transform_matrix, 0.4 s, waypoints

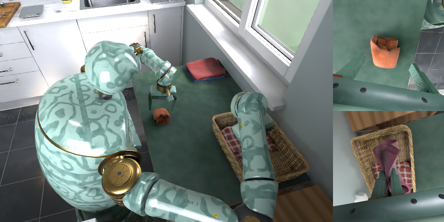R 555 -238 225, 37 -5 -93, -92 10 -38, 10. L 370 173 83, -12 3 -99, -95 30 13, 96. Base. Camera 120 -530 840, 25 64 -72, 92 -38 -2
right matrix: -0.115 -0.921 0.373 0.555 -0.993 0.105 -0.048 -0.238 0.005 -0.376 -0.927 0.225; gripper: 0.010
left matrix: -0.298 -0.947 -0.122 0.370 -0.955 0.296 0.032 0.173 0.006 0.126 -0.992 0.083; gripper: 0.096
base: 0.000 0.000 0.000

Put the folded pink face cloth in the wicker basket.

right matrix: -0.144 -0.869 0.473 0.657 -0.990 0.124 -0.073 -0.260 0.005 -0.478 -0.878 0.192; gripper: 0.006
left matrix: -0.298 -0.947 -0.123 0.370 -0.955 0.296 0.031 0.173 0.007 0.127 -0.992 0.083
